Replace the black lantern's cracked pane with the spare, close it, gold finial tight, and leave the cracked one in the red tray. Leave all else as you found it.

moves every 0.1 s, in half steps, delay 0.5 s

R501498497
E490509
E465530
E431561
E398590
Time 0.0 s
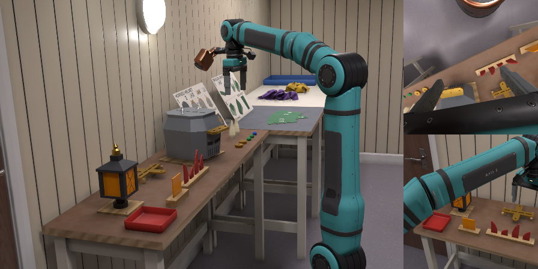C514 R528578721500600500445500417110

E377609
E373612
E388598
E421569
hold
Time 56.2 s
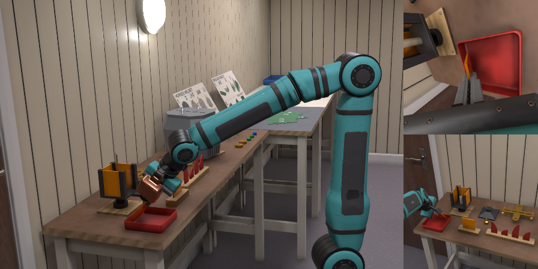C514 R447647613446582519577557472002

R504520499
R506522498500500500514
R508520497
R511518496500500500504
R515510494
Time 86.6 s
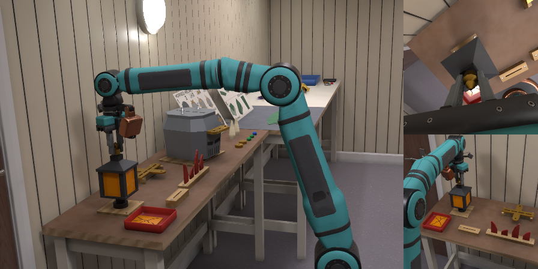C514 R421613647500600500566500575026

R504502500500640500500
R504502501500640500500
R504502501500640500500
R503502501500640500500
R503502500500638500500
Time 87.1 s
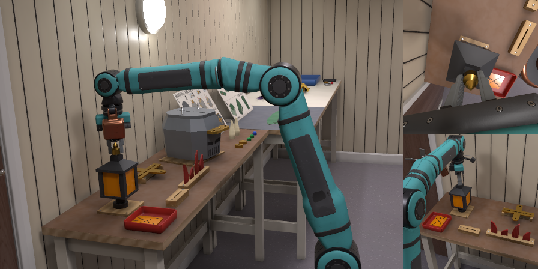C514 R421613647500600500600500507026

R504502501500638500500
R504502502500640500500
R504502501500640500500
R504502500500640500500
R504502501500640500500
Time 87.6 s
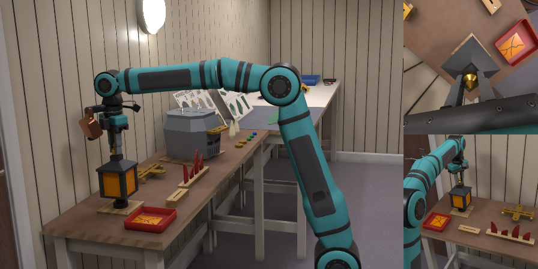C514 R421613647500600500557500418026

R504502500500640500500
R503502500500640500500
R504502501500638500500
R504502500500638500500
R504502501500638500500
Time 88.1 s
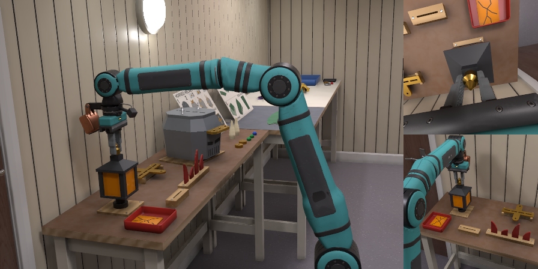C514 R421613647500600500458500409026

R504502500500640500500
R504502500500640500500
R503502501500640500500
R503502501500634500500
R503502500500614500500
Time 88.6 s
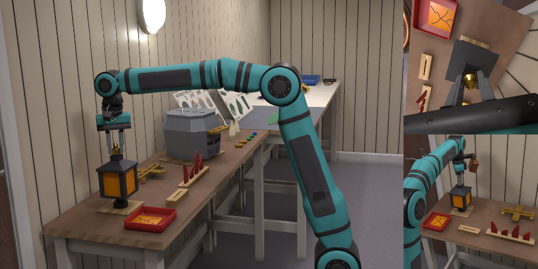C514 R421613647500600500401500489026

R503502500500586500500
R502502501500550500500
hold
hold
hold
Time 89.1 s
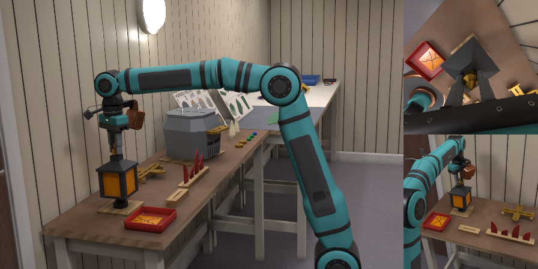C514 R421613647500600500440500580026

R502502501500502500514
hold
hold
R504496499500500500500
R504496501500496500500
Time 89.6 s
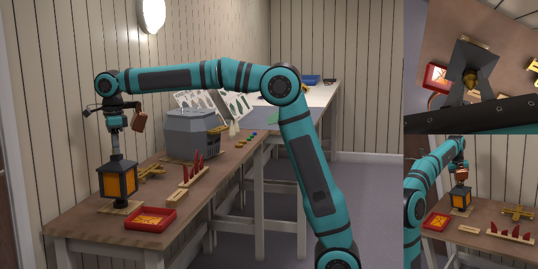C514 R421613647500600500474500597026

R504496501500476500500
R504496501500450500500
R504496501500414500500
R502496501500386500500
R502496501500368500500
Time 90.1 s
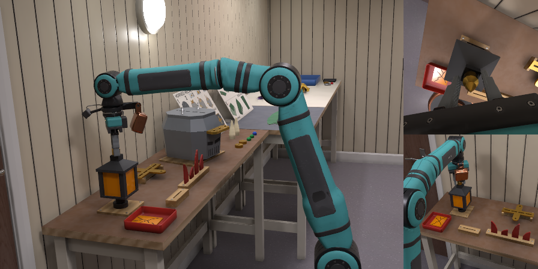C514 R421614647500600500475500597040

R503496500500362500500
R504496499500362500500
R504496500500362500500
R502498501500362500500
R502498502500360502500
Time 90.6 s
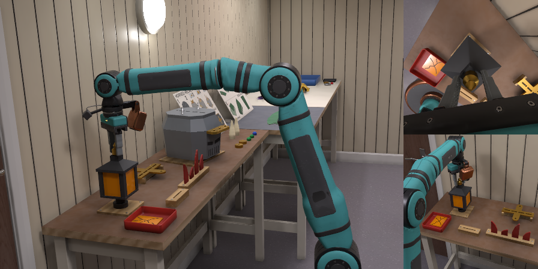C514 R421613647500600500437500578040

R502498500500360502500
R504496500499360502500
R503496499500362500500
R501496501500362500500
R501496502500360500500
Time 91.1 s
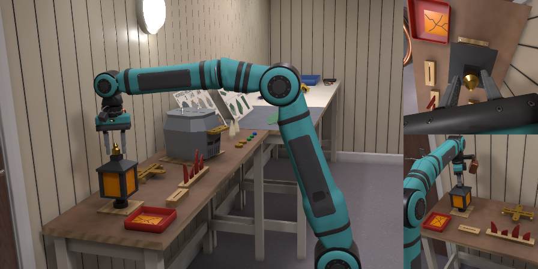C514 R421613647501600500401501485040

R503496501498360501500
R504496501498360500500
R504496500500362500500
R502496500500362500500
R503496499500360500500
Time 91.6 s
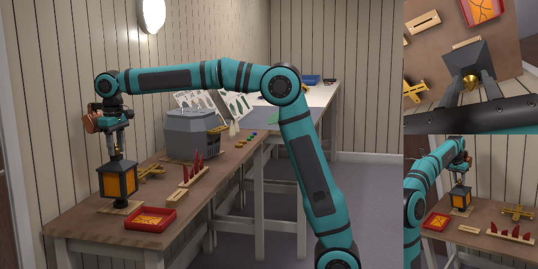C514 R421613647500600501463501407040

R502496501500360500500
R503498500500360500500
R503496501500362500500
R502496501499362498500
R502496502500364498500
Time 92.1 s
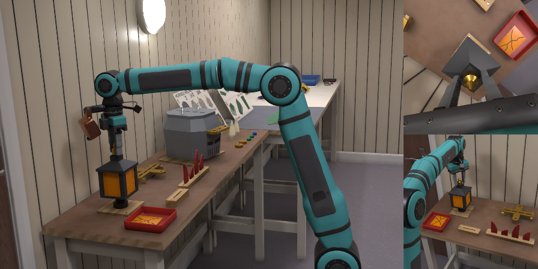C514 R421613647500600500562500421040

R502498500500382500500
R504498499500406500460
R504496500500444500500
hold
hold
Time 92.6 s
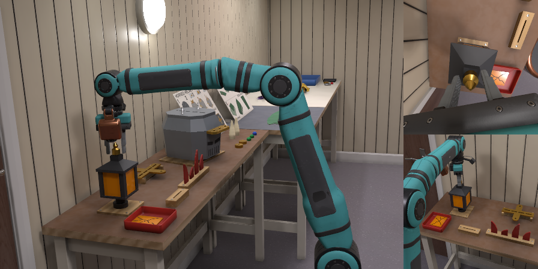C514 R421613647500600500599500514040

R503496500500502500500
R503496500500520500500
R503496500500546500500
R503496500500582500500
R503496500500612500500
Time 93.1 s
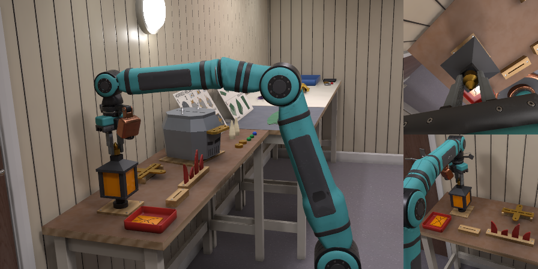C514 R421613647500600500571500570027

R503496502500630500500
R504496501500638500500
R504498501500638500500
R504498500500640500500
R502498501500640500500
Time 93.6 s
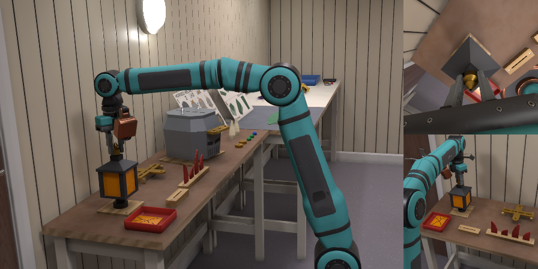C514 R421613647500600500585500552027

R503498501500640500500
R503498500500638500500
R503498500500638500500
R504498502500640500500
R504498501500640500500
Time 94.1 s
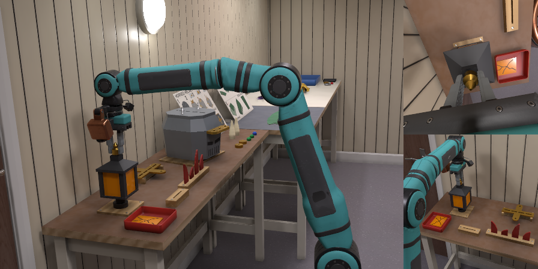C514 R421613647500600500585500447027

R504498500500640500500
R504498501500640500500
R503498501500640500500
R503498501500640500500
R503498500500640500500
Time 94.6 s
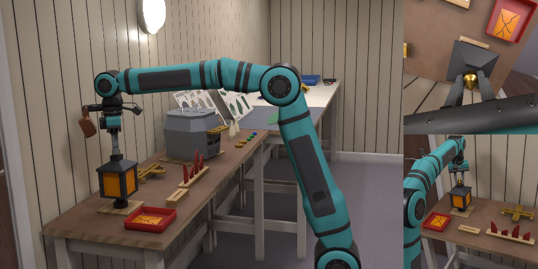C514 R421613647500600500507500400027

R504498501500638500500
R504498501500638500500
R504498501500640500500
R504498500500640500500
R504498501500640500500
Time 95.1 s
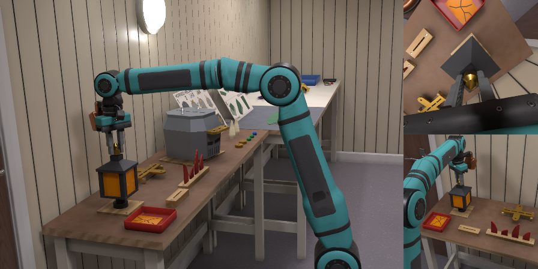C514 R421613647500600500412500453027

R503498501500638500500
R503498500500620500500
R503498500500596500500
R503498502500560500500
R504498501
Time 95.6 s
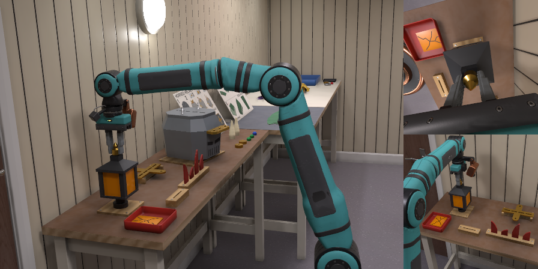C514 R421613647500600500410500544027

hold
hold
R504498501500500500513
hold
hold
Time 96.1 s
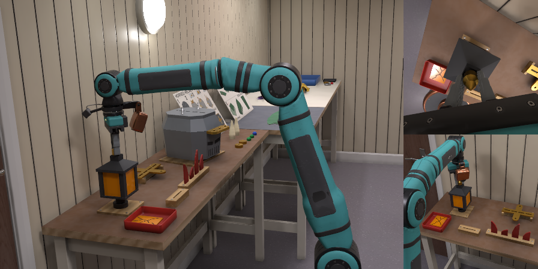C514 R421613647500600500472500596027

hold
R502496500500498500500
R502496500500482500500
R502496500500458500500
R502498501500422500500
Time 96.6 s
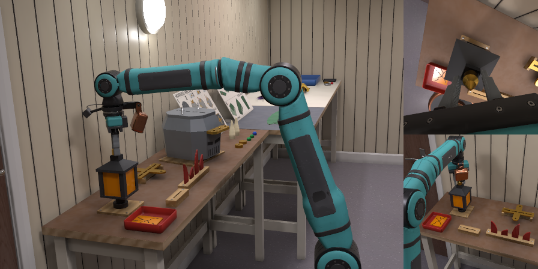C514 R421613647500600500475500597040

R503498499500390500500
R503498499500370500500
R503496500500362500500
R504496502500360500500
R503496501500360500500
R503496501500360500500
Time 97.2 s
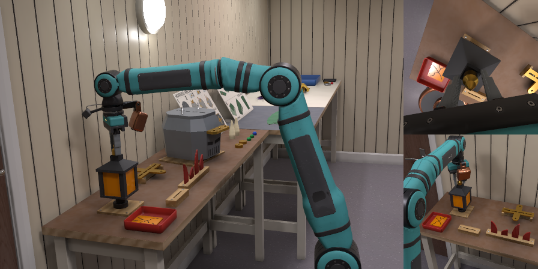C514 R421613647500600500456500590040

R502496500500362502500
R504498500500362502500
R504498501499362502500
R503498502500360500500
R501496501500360500500
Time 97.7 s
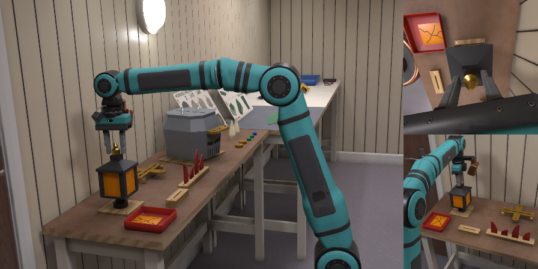C514 R421613647501600500400501500040

R503496500500360500500
R504496500498362501500
R504496501498362500500
R502498500498360500500
R502498500500360500500
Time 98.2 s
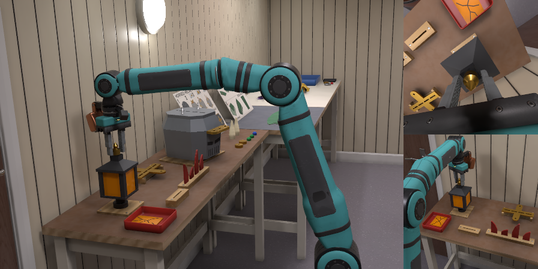C514 R421613647500600500441500419040

R502498501500360500500
R503496500500362500500
R503496500500362500500
R503496501500360500500
R503498501500360500500
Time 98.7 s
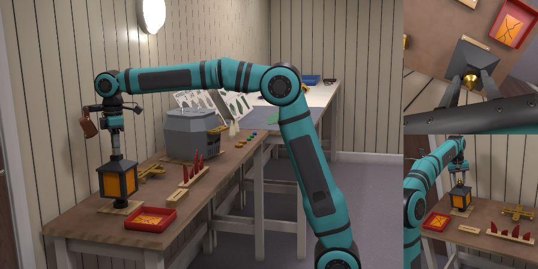C514 R421613647500600500540500408040

R502496502498362500500
R502498500498378500500
R502496501500402500460
R503498499500436500500
hold
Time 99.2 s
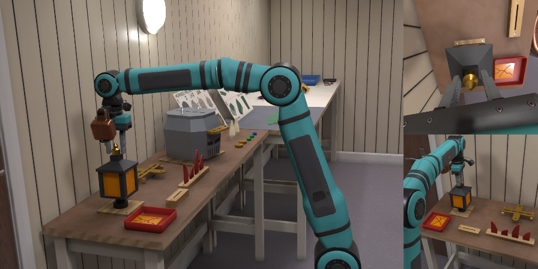C514 R421613647500600500599500488040

hold
hold
R504496501500516500500
R504496501500540500500
R504498501500576500500
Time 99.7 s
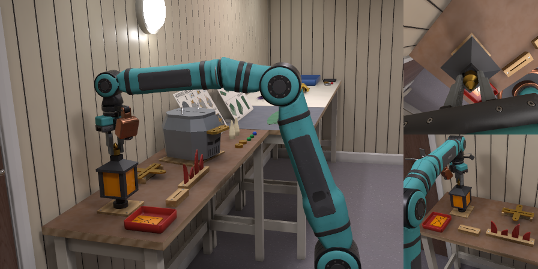C514 R421613647500600500574500567026

R503498500500606500500
R503498499500628500500
R504498500500636500500
R504498501500640500500
R504498500500640500500
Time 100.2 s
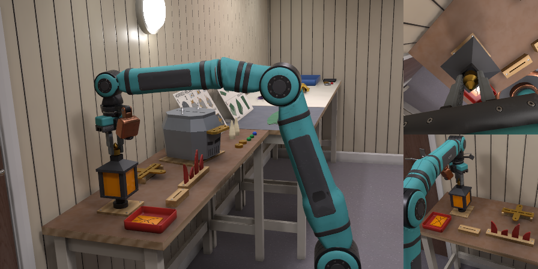C514 R421613647500600499577500564026

R502498500500640500500
R503498501500638500500
R503498500500638500500
R503498500500638500500
R503498499500640500500
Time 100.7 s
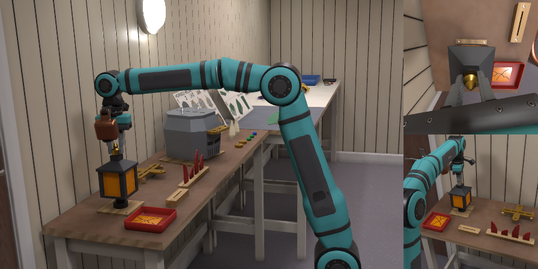C514 R421613647499600500598500480026

R502498501500640500500
R502498500500640500500
R502498502500638500500
R503498501500638500500
R503498501500640500500
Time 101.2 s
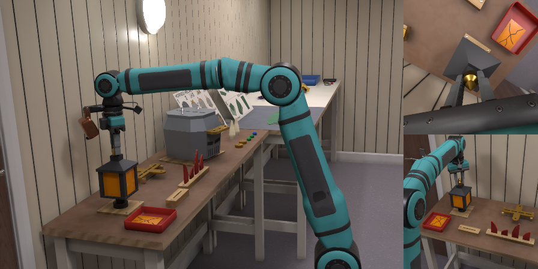C514 R421613647500600500532500405026

R503498500500640500500
R502498501500640500500
R504498502500638500500
R504498501500640500500
R504498502500640500500
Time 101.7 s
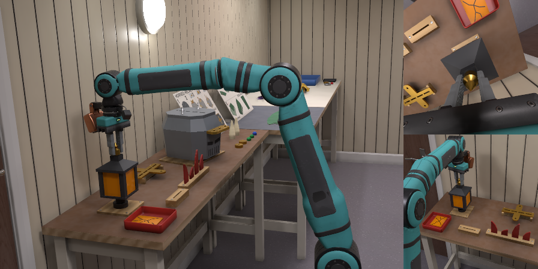C514 R421613647500600500427500432026

R502498502500640500500
R503498501500638500500
R504498502500624500500
R504498501500602500500
R504498500500566500500
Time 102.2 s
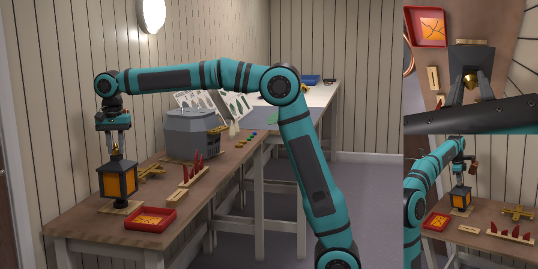C514 R421613647501600500402500519026

R504498502500534500500
hold
hold
hold
R504498501502500501514
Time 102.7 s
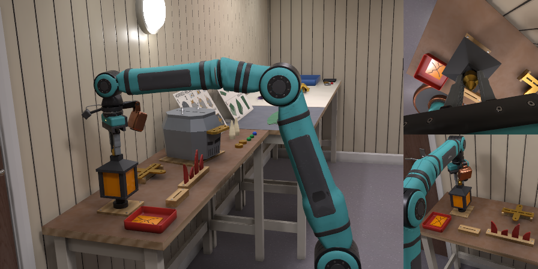C514 R421613647500600500460501592026

hold
hold
hold
R502496501500494500500
R502496501500474500500
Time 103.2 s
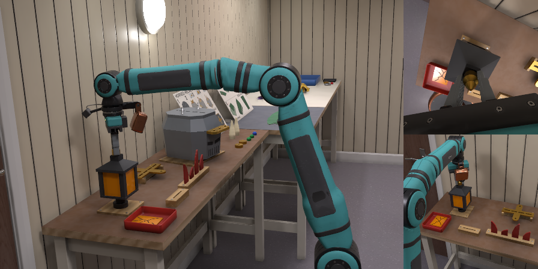C514 R421613647500600499475501597026

R502496501500448500500
R504498501500412500500
R504498500500384500500
R504498500500366500500
R503496500500362500500
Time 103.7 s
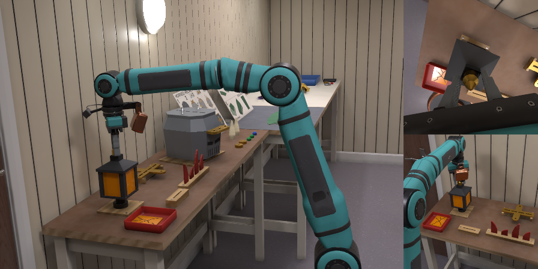C514 R421614647500600500473500596040

R503496500500360500500
R503496501500360500500
R502496501500360500500
R502496500500362500500
R502498500500362500500
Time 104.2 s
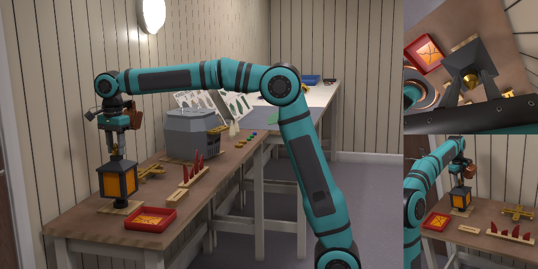C514 R421614647500600500415500553040

R502498501499360502500
R503498502499360502500
R504496501499360501500
R504496500500362500500
R502496499500362500500
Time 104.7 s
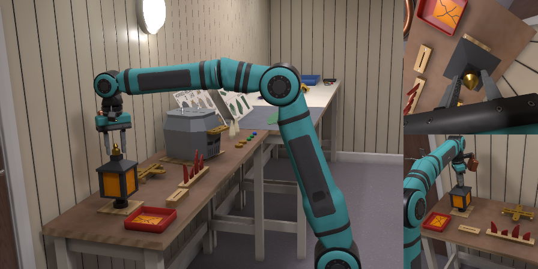C514 R421613647501600501417501445040

R502498500500362500500
R502498502498360500500
R504498501498360499500
R504496502500360500500
R503496500500360500500
